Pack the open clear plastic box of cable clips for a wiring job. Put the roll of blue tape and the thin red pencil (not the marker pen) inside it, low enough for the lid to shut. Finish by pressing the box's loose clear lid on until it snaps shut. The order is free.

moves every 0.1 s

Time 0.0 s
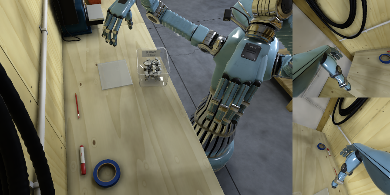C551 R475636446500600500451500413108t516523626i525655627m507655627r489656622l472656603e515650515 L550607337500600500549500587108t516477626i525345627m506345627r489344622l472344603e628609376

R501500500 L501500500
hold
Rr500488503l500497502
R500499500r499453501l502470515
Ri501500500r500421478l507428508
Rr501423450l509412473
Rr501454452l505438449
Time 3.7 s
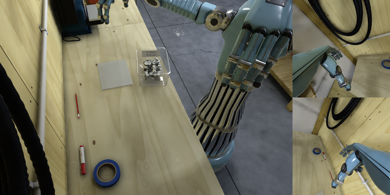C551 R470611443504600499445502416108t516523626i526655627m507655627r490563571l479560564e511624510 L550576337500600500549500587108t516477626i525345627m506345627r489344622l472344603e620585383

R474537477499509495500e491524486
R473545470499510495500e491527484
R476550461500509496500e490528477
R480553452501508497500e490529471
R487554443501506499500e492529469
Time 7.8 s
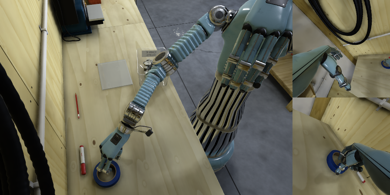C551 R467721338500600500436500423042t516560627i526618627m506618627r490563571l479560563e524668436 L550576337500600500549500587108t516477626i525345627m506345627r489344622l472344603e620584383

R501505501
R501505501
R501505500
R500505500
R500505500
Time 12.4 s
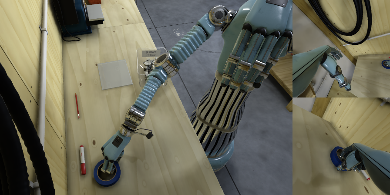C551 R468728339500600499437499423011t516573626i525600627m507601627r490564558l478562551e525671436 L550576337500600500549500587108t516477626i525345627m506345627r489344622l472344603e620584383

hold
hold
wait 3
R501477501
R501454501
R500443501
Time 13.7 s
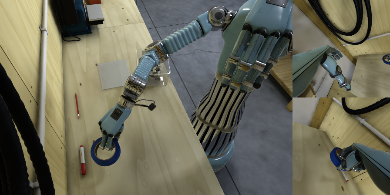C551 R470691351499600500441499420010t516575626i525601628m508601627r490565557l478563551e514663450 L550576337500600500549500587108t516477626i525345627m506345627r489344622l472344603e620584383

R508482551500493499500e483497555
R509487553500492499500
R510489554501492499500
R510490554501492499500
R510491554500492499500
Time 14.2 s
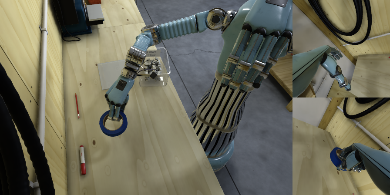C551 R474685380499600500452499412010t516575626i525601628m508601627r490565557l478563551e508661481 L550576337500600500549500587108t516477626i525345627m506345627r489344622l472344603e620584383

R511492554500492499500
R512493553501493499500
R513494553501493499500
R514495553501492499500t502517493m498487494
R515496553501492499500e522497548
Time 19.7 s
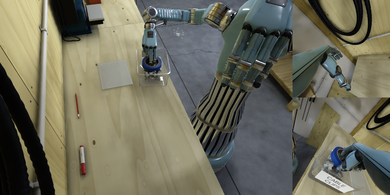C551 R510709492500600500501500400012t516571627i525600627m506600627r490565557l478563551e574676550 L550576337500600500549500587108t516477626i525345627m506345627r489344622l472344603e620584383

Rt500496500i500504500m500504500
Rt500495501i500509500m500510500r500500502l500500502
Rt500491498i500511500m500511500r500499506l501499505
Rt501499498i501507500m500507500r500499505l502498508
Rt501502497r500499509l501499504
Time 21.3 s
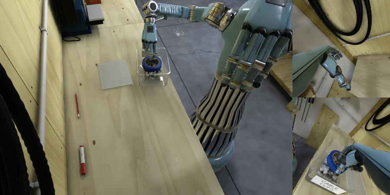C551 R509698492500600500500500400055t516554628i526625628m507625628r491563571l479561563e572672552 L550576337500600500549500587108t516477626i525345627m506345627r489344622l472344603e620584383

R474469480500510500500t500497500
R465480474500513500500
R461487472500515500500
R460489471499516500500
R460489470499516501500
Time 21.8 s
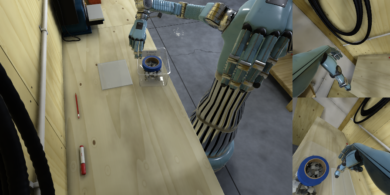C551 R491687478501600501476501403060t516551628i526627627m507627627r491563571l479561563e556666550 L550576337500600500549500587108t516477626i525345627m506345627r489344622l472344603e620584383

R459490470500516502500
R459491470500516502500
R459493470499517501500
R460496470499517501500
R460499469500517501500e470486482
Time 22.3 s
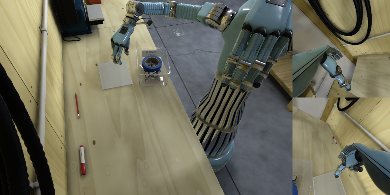C551 R469683462502600501448501414060t516551628i526627627m507627627r491563571l479561563e538660541 L550576337500600500549500587108t516477626i525345627m506345627r489344622l472344603e620584383

R460502469500518502500e470484480
R460505469500518502500e470486476
R461508468500518501500e470490471
R461510468500518501500
R462513469500518502500
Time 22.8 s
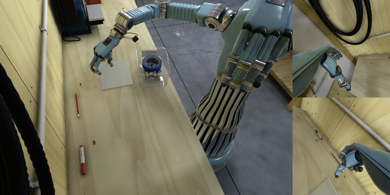C551 R448686444503600501423503436060t516551628i526627627m507627627r491563571l479561563e521652526 L550576337500600500549500587108t516477626i525345627m506345627r489344622l472344603e620584383

R463515470500518502500
R463516470500518502500
R463518471500517502500
R467522473500515501500
R472528478500511501500
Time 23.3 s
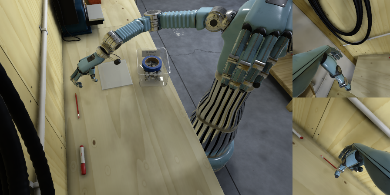C551 R428696429503600501407503463060t516551628i526627627m507627627r491563571l479561563e509657501 L550576337500600500549500587108t516477626i525345627m506345627r489344622l472344603e620584383

R476534484500507502500
R481538489500504502500
R484540493
R486541495
R490534497
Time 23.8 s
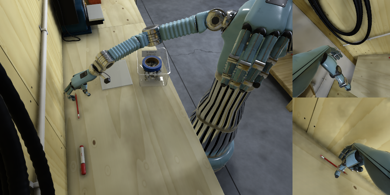C551 R417716423503600501405503470060t516551628i526627627m507627627r491563571l479561563e509666484 L550576337500600500549500587108t516477626i525345627m506345627r489344622l472344603e620584383

R496518498
hold
hold
hold
R498509501
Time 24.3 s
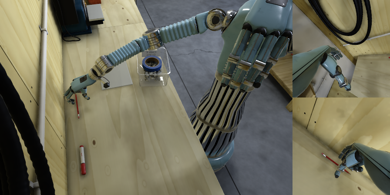C551 R416720422502600501405502470060t516551628i526627627m507627627r491563571l479561563e510668481 L550576337500600500549500587108t516477626i525345627m506345627r489344622l472344603e620584383

R496517503
R497515502499501500500
R499509500
R500506500
R501506500
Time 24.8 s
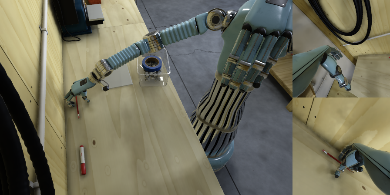C551 R414727423502600500405502470060t516551628i526627627m507627627r491563571l479561563e511669478 L550576337500600500549500587108t516477626i525345627m506345627r489344622l472344603e620584383

hold
hold
R500500501
hold
R501500500
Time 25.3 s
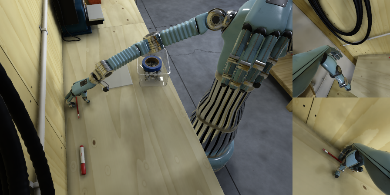C551 R414728423502600500404502470060t516551628i526627627m507627627r491563571l479561563e511670478 L550576337500600500549500587108t516477626i525345627m506345627r489344622l472344603e620584383

hold
Rt500505499i500494500m500494500
Rt500511499i500488500m500488500
Rt500512499i500488500m500488500
Rt500512499i500488500m500488500
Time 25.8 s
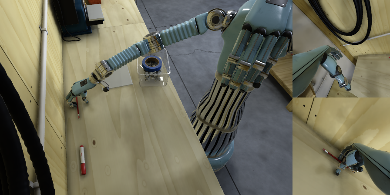C551 R414728423502600500404502470041t516560627i526617627m507617627r491563571l479561563e511670478 L550576337500600500549500587108t516477626i525345627m506345627r489344622l472344603e620584383

Rt500511501i500488500m500488500
Ri500499500m500499500
Rt500504499i500497500m500497500r500500498l501500498
Rt500504499i499497500m500497499r500499496l501500496
hold
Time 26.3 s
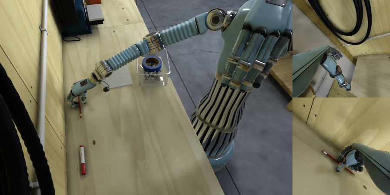C551 R415728423502600500404502470021t516571627i526608627m507608627r491563569l480561561e511670478 L550576337500600500549500587108t516477626i525345627m506345627r489344622l472344603e620584383

Rr500500496l501500496
Ri500498500r500500496l501500497
Rm500499500l501500497
Rt500499499m500499501r499500500l501500500
Rt499496500i501500500m500500501r499501507l500500506
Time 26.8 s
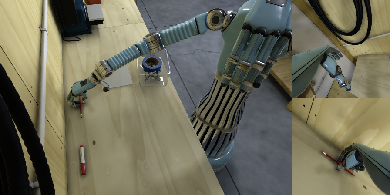C551 R415728423502600500404502470014t517575627i525605627m507605627r491562565l480561557e511670478 L550576337500600500549500587108t516477626i525345627m506345627r489344622l472344603e620584383

Rt500498499
Ri500501500
Rt500506500i500495500m500495500
R500501500l501500500
Rm500495500
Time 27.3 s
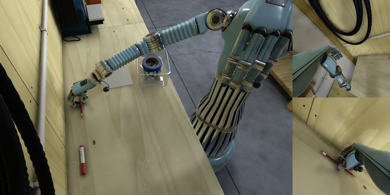C551 R414728423502600500404502470009t516576627i526601627m507601627r490563572l479561563e511670477 L550576337500600500549500587108t516477626i525345627m506345627r489344622l472344603e620584383

R500503500t500499499i500495500m500495500
Rt500506498i500495500m500495500
R500503500t500507498i500495500m500495500
R500503500t500498500i500496500m500496500
Rt500499500i499499500m500499499r500500499l501500499
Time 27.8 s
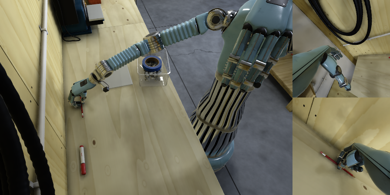C551 R414728423502600500404502470000t516579626i526596627m507596628r490563572l479561563e511670477 L550576337500600500549500587108t516477626i525345627m506345627r489344622l472344603e620584383

Rt501500499i499499499m500499499r500500496l501500497
Rt501503499i499500500l501500496
Rr500500496
Rr500500496l501500496
Rr500500496
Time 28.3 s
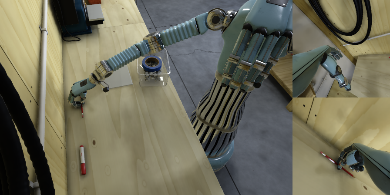C551 R414728423502600500404502470001t516578626i525595627m507596627r491563567l479561559e511670477 L550576337500600500549500587108t516477626i525345627m506345627r489344622l472344603e620584383

Rr500500496l501500497
Rr499500497l500500497
hold
R501501501r499501498l500501498
R501500501
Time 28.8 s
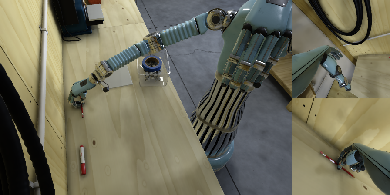C551 R414728423502600500405502470001t516578626i525596627m507596627r490563562l479561554e511670477 L550576337500600500549500587108t516477626i525345627m506345627r489344622l472344603e620584383

hold
R500498500
R500497500
R500496500
R501495500r500501499
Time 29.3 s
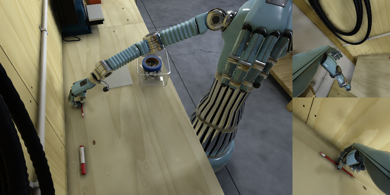C551 R414727423502600500404502470001t517578626i525596627m507596627r490563562l478562554e511670477 L550576337500600500549500587108t516477626i525345627m506345627r489344622l472344603e620584383

R501492500t500502499m499499499r500501498l501500498
R501487500r500501497
R504480501l500500498
R511470504i500499499m500499500
R520461506r499501499l500500499
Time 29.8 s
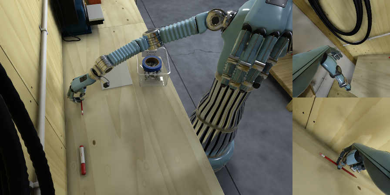C551 R416718424501600500404501471000t517579625i525595627m506595626r490564559l478562552e510668484 L550576337500600500549500587108t516477626i525345627m506345627r489344622l472344603e620584384

R526456507500499500500t499501500
R530456509
R533458513500497499500
R536463518500495498500
R538469523500493498500
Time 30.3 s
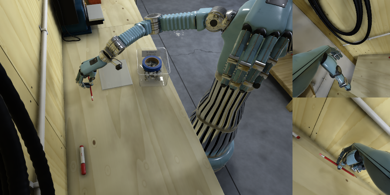C551 R432696430500600500406500467000t516579625i525595626m506595627r490564558l478562551e511658505 L550576337500600501549499587108t516477626i525345627m506345627r489344622l472344603e620584384

R540474526501492499500
R542479529501490499500
R543484530500489498500
R544488531500489498500
R544491532501489499500
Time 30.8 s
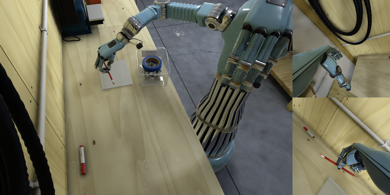C551 R455686446501600500413500451000t516579625i525595626m506595627r490564558l478562551e524653530 L550576337500600501549499587108t516477626i525345627m506345627r489344622l472344603e620584384

R544495532501490499500
R545499531501490499500
R546504530501491498500
R546508529500491498500
R546510529500492499500
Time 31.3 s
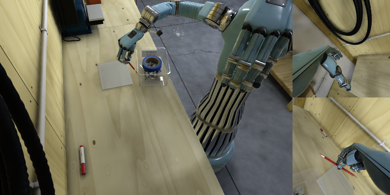C551 R479686463501600501423501436000t516579625i525595626m506595627r490564558l478562551e547660548 L550576337500600501549500587108t516477626i525345627m506345627r489344622l472344603e620584384

R546511529500492499500e555514519
R546511528501492499500e557520512
R546511527501492499500e558526503
R546512528500492499500m500498499e562527496
R541511525500492499500e555526490
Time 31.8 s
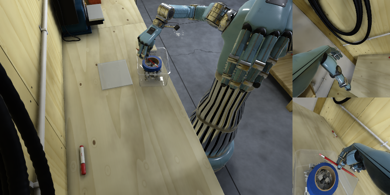C551 R504692478500600501433501426000t516579625i525595626m506595627r490564558l478562551e580672553 L550576337500600500549500587108t516477626i525345627m506345627r489344622l472344603e620584384

R524506514e529516491
hold
hold
hold
R501508500498500496500
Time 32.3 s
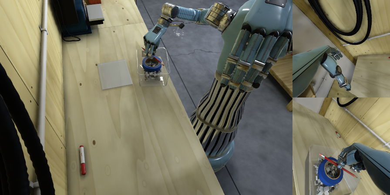C551 R509694482501600501436501423000t516579625i525595626m507595627r490564558l478562551e587676551 L550576337500600500549500587108t516477626i525345627m506345627r489344622l472344603e620584384

R501515500495500493500
R499516501495500493500
R499513501497500495500
R500509500
R501505500
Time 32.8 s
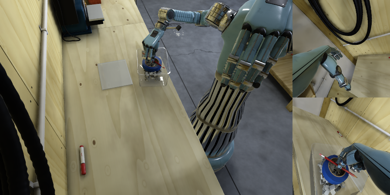C551 R510701482510599495437503423000t516579625i525595626m507595627r490564558l478562551e588679549 L550576337500600500549500587108t516477626i525345627m506345627r489344622l472344603e620584384

R501504500500500500500
R500504500
hold
hold
hold
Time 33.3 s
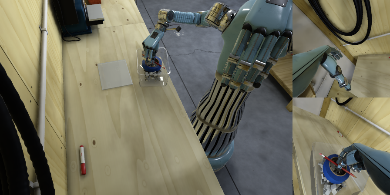C551 R510702482510599495437503423000t516579625i525595626m507595627r490564558l478562551e588680548 L550576337500600500549500587108t516477626i525345627m506345627r489344622l472344603e620584384

Rt500500501m500499499
Rt500501500m500499500
Rt500498499i500502500m500502500
Ri500504500m500503500
hold
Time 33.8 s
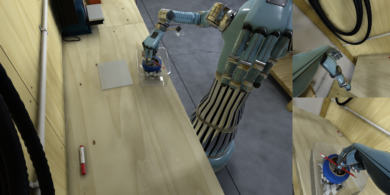C551 R510702482510599495437503423003t515577625i525597626m507597627r490564558l478562551e588680549 L550576337500600500549500587108t516477626i525345627m506345627r489344622l472344603e620584384

Rt500497499i500509500m500509500r500500502l501499503
Rt500497502r501496505l501498504
Rt501497501i500506500r500499508l502497505
Rt501498501i500502501m500503500r500500505l501500506
Rt501498501r500500504l501500505
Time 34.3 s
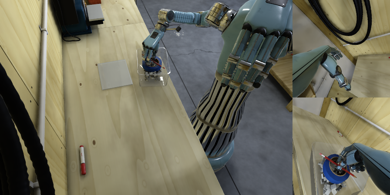C551 R510702482510599495437503423015t516574627i525606627m507606627r490562565l479560557e588680548 L550576337500600500549500587108t516477626i525345627m506345627r489344622l472344603e620584384

Rt500499500r500500503l501501504
Rt500497499r500500503
Rr500500503l501501502
R500498500r500500503 L501498500
R500493500t500499500r500500503l501500501e501488504 L501492501e498494501
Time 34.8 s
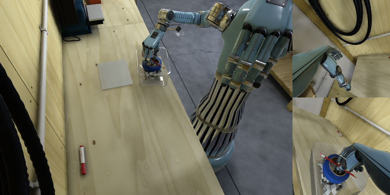C551 R510702482510599495437503423017t516572626i525606627m507606627r491562569l479561562e588680549 L550576337500600500549500587108t516477626i525345627m506345627r489344622l472344603e620584384

R501486500l501500501e501476507 L501485501e497488502
R501480501e501469509 L501478501e497481505
R501475500e499467509 L501475500e497475510
R500472500e498467509 L500472500e497470514
R500475500e499471506 L500476500e498475509
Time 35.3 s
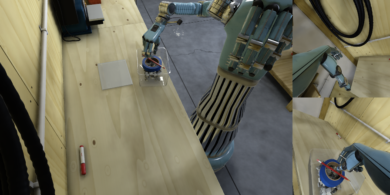C551 R510690482510599495437503423018t516572626i525606627m507606627r491563571l479561563e587663553 L550564337500600501550499587108t516477626i525345627m506345627r489344622l472344603e618572389

R500478500e500474505 L500478500e499478505
R501480500e501475504 L500480498e499480502
R501478500e500473504 L500478499e499478504
R500478500e500474504 L500479500e499479502
R500479500e499473504 L500479500e499479502
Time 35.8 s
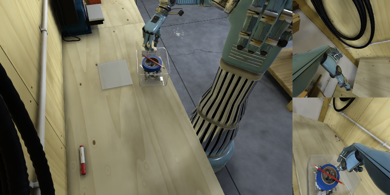C551 R510678482510599495437503423018t516572626i525606627m507606627r491563571l479561563e587649555 L550552337500600500550500587108t516477626i525345627m506345627r489344622l472344603e617560391

R500481500e500473504 L500481499e499482500
R500484500e501476503 L501484499e499488493
R500491500e501483502 L501491499e499495492
Re501491502 Le499499497
hold
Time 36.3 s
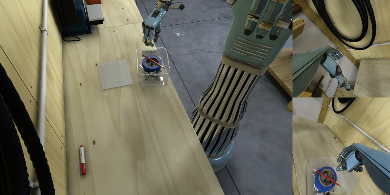C551 R510672482510599495437503423018t516572626i525606627m507606627r491563571l479561563e587638557 L550546337500600500549500587108t516477626i525345627m506345627r489344622l472344603e617555389

L500500501
hold
R501499499
R490502499500503501500t500495503i500512500m500511501e494513493
R470508498501508501500t500479502i500524500m500522501e481526486
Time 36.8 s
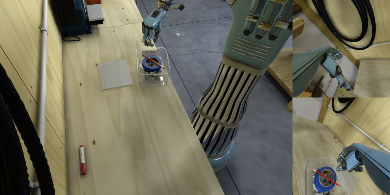C551 R508672482510599495435502424021t516571627i525608628m507608627r491563571l479561563e586640556 L550546337500600500549500587108t516477626i525345627m506345627r489344622l472344603e617555389

R456512498501512501500t500476501i500525500m500523501e470525484
R452513497502513502500t500485500m500516499e468519485
R452512497502514503500t500491499m500507499
R453512498502514503500t500493499
R453512498502514503500t500498498
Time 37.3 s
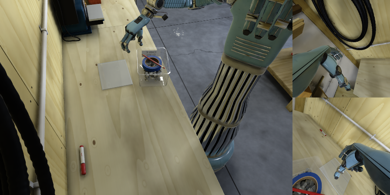C551 R483679480506600495419502441070t516546628i525632628m507632627r491563571l479561563e569651547 L550546337500600500549500587108t516477626i525345627m506345627r489344622l472344603e617555389

R452513497502514503500
R452513497503513503500
R452513497503513503500
R455516498502513503500
R460522498502512503500
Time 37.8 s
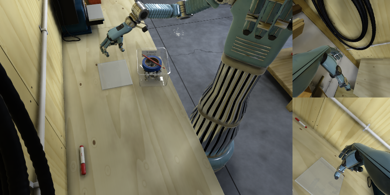C551 R457687478502600498407502463070t516546628i525632628m507632627r491563571l479561563e552658533 L550546337500600500549500587108t516477626i525345627m506345627r489344622l472344603e617555389

R468529498502510502500
R477536499501507502500
R487540499
R496542500500502502500
R500542500
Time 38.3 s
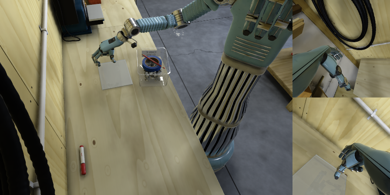C551 R445707478500600499404500473070t516546628i525632628m507632627r491563571l479561563e549665522 L550546337500600500549500587108t516477626i525345627m506345627r489344622l472344603e617555389

R501542500
R501533500
R501516500
hold
hold
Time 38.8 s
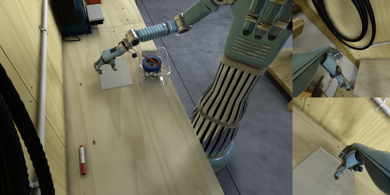C551 R445720478500600499404499473070t516546628i525632628m507632627r491563571l479561563e551668518 L550546337500600500549500587108t516477626i525345627m506345627r489344622l472344603e617555389

hold
hold
R500507501501500500500
R500513502501500499500
R500513501
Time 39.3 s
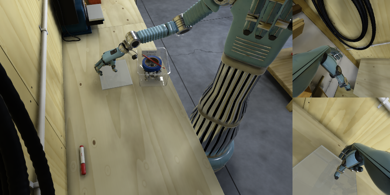C551 R446724478501600500404501473070t516546628i525632628m507632627r491563571l479561563e550668517 L550546337500600500549500587108t516477626i525345627m506345627r489344622l472344603e617555389

R500509501
R500506500
R500504500
hold
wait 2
R501502500i501500500
